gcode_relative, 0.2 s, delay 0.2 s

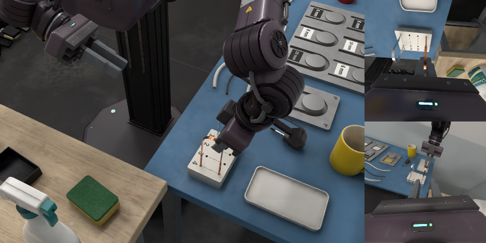R 390 285 1115, -10 89 -44, 92 25 29, 26. L 377 507 991, -1 -38 -92, 100 -2 0, 6. Camera 805 640 1597, -57 -29 -77, -46 89 0

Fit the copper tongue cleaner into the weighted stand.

T2 G91 G1 X-0.2 Y0.3 Z-7.2 A0.0 B0.0 C0.0 S3.7
